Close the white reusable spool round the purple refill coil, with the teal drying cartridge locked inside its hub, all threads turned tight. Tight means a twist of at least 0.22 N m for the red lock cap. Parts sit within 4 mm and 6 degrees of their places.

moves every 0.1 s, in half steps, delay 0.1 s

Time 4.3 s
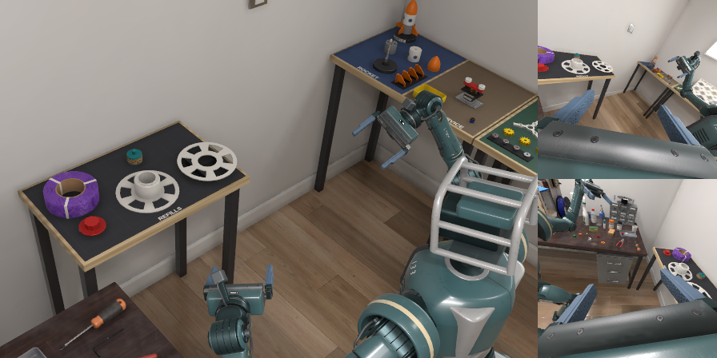C541 R593764593423542452436461567110e677802616 L510764482512524596598480493110e534818418

hold
R500494500 L500494500
R500480500e500482500 L500480500e500480500
R500464500e500464500 L500464500e500464500
R500454500e500454500 L500454500e499454499
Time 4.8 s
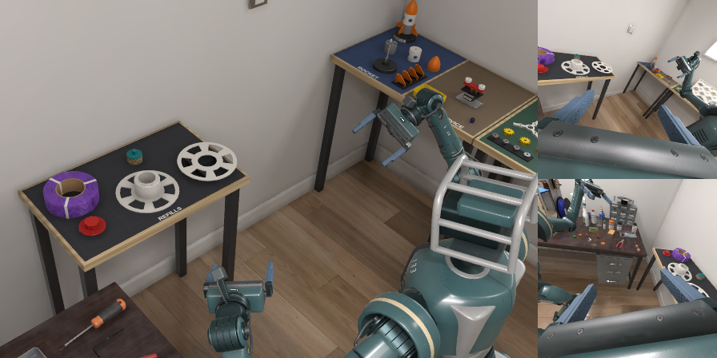C541 R592761593423542451436461567110e677801616 L510760482512524596598480493110e534816418

R500452500e496454502 L500452500e497452497
R500458500e497460500 L500458500e499460499
R500466500e500466500 L500466500e501466501
R500478500e507472498 L500478500e504476504
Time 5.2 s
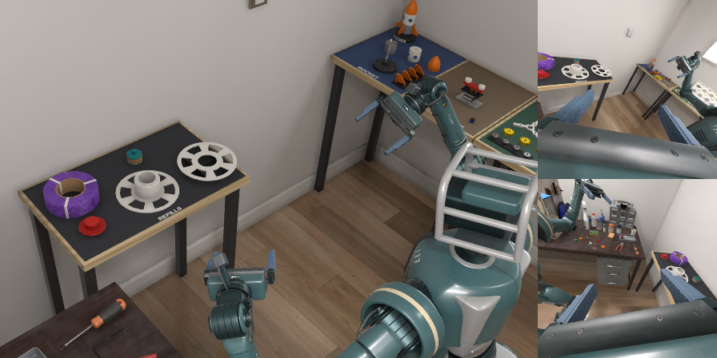C541 R593751593423542452436461567110e676791616 L510750482512524596598480493110e534806417

hold
R500500500
hold
hold
